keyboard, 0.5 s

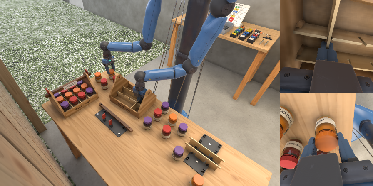R -236 856 1164, 13 98 -12, 69 0 73, 49. L 9 887 846, 0 100 0, -79 0 61, 4. Base. Camera 1759, 1 69 72, 100 -1 0

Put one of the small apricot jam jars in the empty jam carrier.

R> x12 L> a1 z12
